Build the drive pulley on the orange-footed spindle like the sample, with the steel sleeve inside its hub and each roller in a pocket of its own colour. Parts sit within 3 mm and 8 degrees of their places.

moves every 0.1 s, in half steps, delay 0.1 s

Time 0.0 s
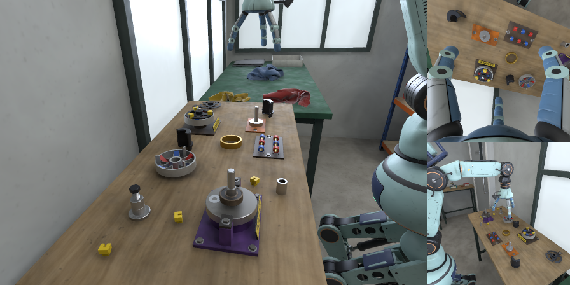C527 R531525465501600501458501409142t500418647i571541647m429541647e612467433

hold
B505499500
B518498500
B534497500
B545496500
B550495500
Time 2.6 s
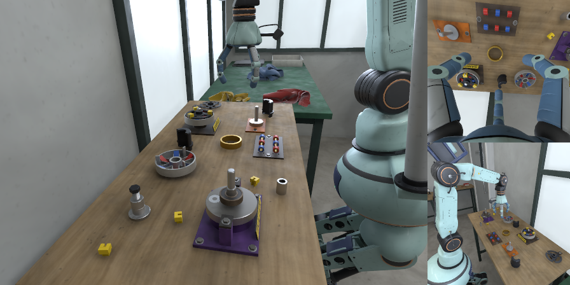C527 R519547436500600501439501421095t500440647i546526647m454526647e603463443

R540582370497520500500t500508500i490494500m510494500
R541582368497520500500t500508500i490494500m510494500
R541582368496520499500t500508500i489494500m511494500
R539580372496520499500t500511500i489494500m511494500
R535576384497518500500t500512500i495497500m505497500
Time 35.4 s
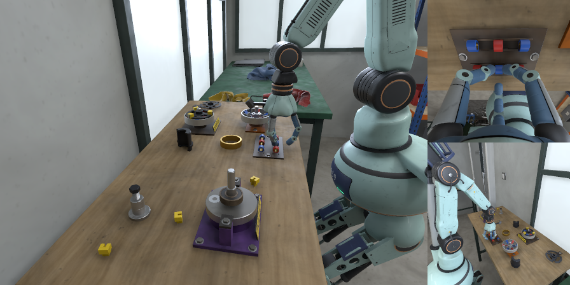C527 R546593437500600500566500575027t500485647i513508648m470517647e602463439

R500488500
R499472502
R502448511501496498500
R501430526501492498500
R498432549500486500500
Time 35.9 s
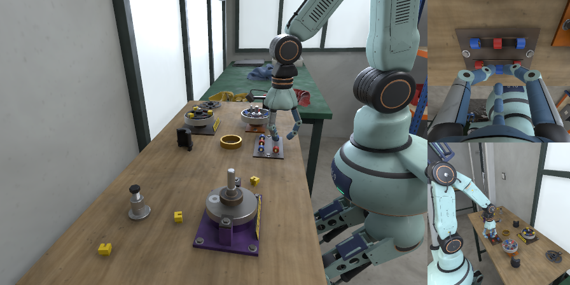C527 R546586438500600500566500576028t500485648i514509647m470517647e608462439

R498446573500478500500
R498470593500472500500
R496490605503470500500
R497498610503468500500
R496500609503468500500
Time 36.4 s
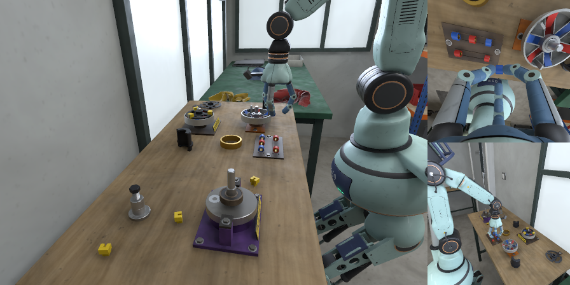C527 R545574458500600499548501587028t500485648i514509647m470517647e613461436

R497504600503470500500
R498506583503476500500
R497512560503482500500
R498516539502488501500
R500512517
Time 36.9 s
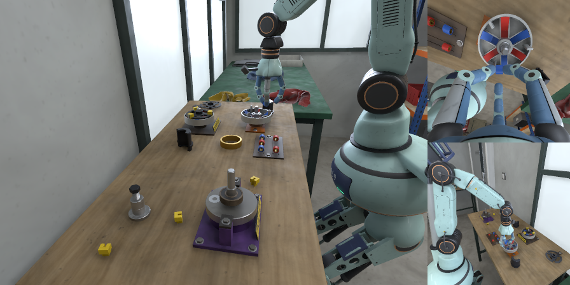C527 R545575483500600500526500597028t500485648i514509647m470517647e602463439

hold
R501502498503500500500
hold
R500500500
hold
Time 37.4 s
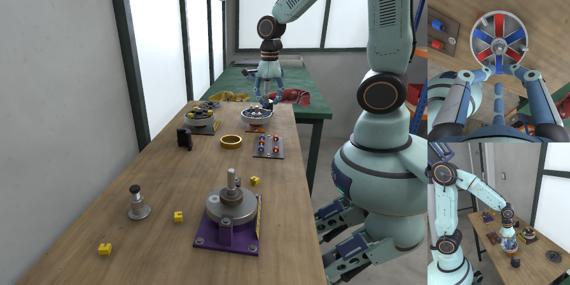C527 R545577485500600501523499597028t500485648i514509647m470517647e601463440

R500504500502498501500
R498510499502494501500
R498516499503496500500
R500522500
R500526500
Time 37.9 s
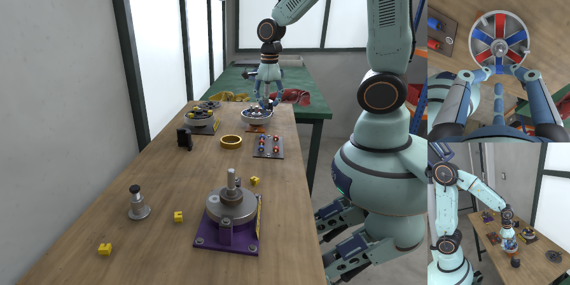C527 R545579485500600502521498598028t500485648i514509647m470517647e600463441

R501526498
R500518500
R500510500
R500506500
hold
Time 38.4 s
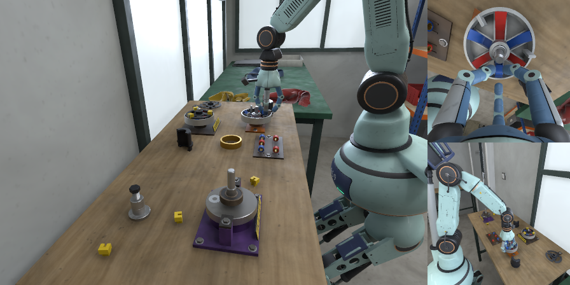C527 R545584485500600502521498598027t500485648i514508647m470517647e597464443

hold
Rt500496499i503502500
hold
Rt500496499
Rt500496499i503502500
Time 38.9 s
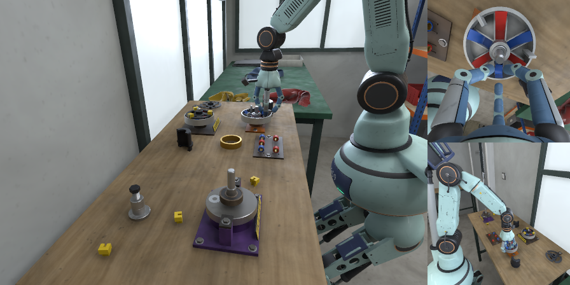C527 R545584485500600502521498598031t500482647i516510646m470517647e597464443

Rt500495500i502501500
Rt500498500
hold
Rt500501500
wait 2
R500486500
R500472500
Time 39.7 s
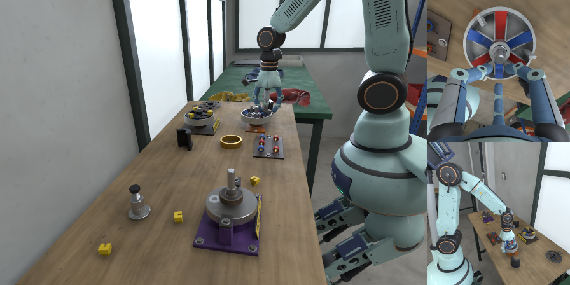C527 R545584485500600502521498598035t500479647i518511646m470517647e597464443

R500462500
R501458496
R502470481498506499500
R503486462497514500500
R506498439497524500500
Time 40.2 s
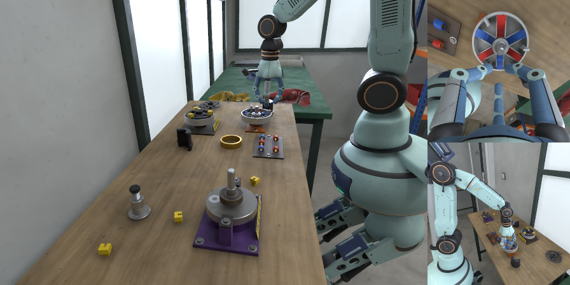C527 R545575483500600502523498597035t500479647i518511646m470517647e603463439

R507502418498532499500
R509510404498538499500
R510518397497542500500
R508534406497538500500
R508548419496532499500
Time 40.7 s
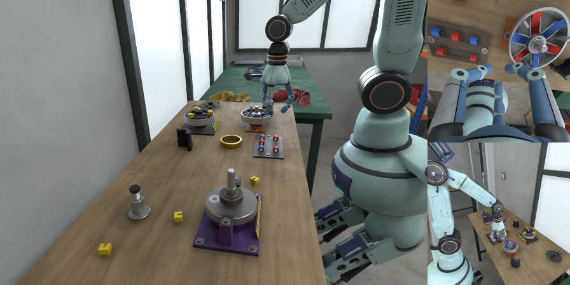C527 R547577461500600502551499586035t500479647i518511646m470517647e612461436

R506544442496524499500
R505530464497514500500
R502514484499506502500
R501504496
hold
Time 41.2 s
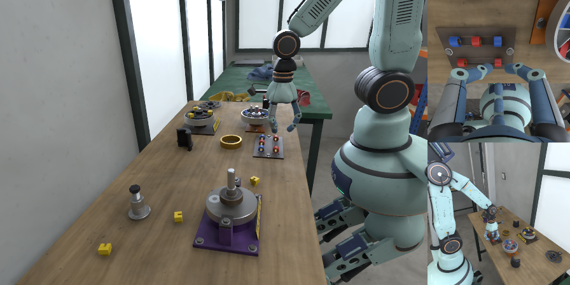C527 R548586447500600500566500575035t500479647i518511646m470517647e609462439

hold
R498506499
R498514499
R498522499
R500528500
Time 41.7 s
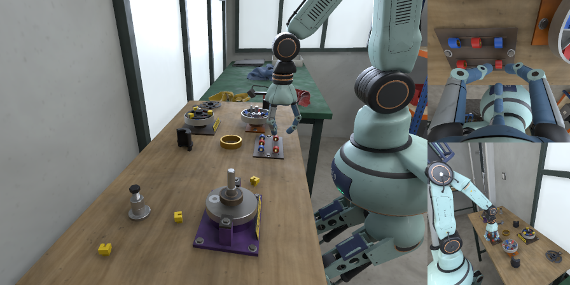C527 R548588446500600500566500575035t500479647i518511646m470517647e608462439

R500524500
R500516500
R500506500
hold
hold
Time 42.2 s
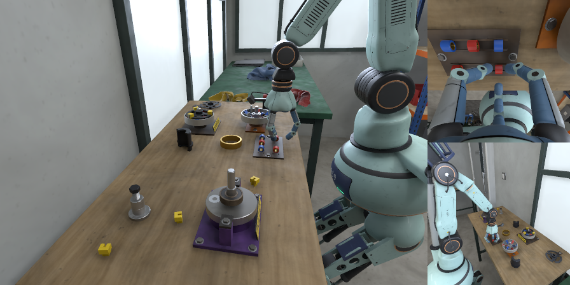C527 R548593446500600500566500575035t500479647i518511646m470517647e603463439

Rt500505500i497498500
hold
Rt500505500
Ri497498500
hold
hold
